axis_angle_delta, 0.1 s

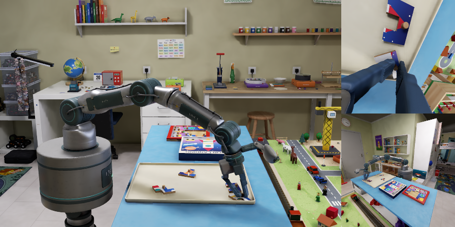R 790 -275 825, 27 5 -96, 95 17 27, 10. Base. Camera 753 -1665 1475, -16 96 -24, 99 17 -1

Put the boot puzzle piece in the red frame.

position: 0.0 0.0 0.1; rotation: 0.46 0.88 -0.14 0.1; gripper: 0.9
